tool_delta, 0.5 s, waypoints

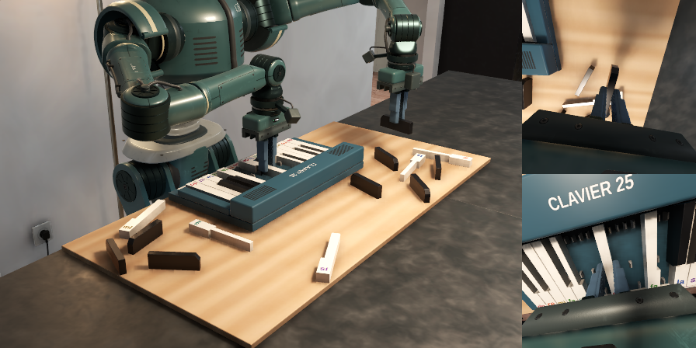R 9 532 1292, 0 100 0, -63 0 -77, 15. L 320 476 1446, 0 100 1, 77 0 64, 11. Base. Camera 587, 0 40 92, 100 1 0

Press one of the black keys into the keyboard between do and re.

R500500501500500500515 L500500495500500500489 B500500500
